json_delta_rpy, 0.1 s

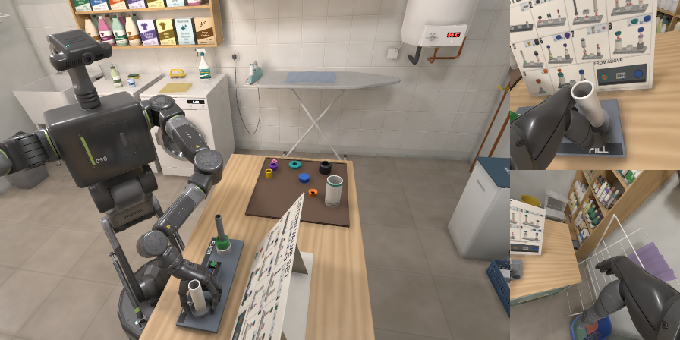R 544 -271 1319, 0 0 -100, 100 0 0, 96, tips 15 -12 123, 21 106 124, 4 106 125, -13 107 122, -28 104 102. L 597 20 891, 35 -19 -92, -48 -88 0, 59, tips 15 -9 125, 24 -83 125, 7 -84 125, -9 -40 66, -21 -39 59. Base. Camera 1071 -82 1654, -68 46 -57, 59 80 -6

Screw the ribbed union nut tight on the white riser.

{"right": {"position": {"x": 0.0, "y": -0.3, "z": -0.1}}, "left": {"position": {"x": -0.1, "y": -1.2, "z": -0.4}, "rotation": {"roll": 0.2, "pitch": -0.1, "yaw": 6.7}}}
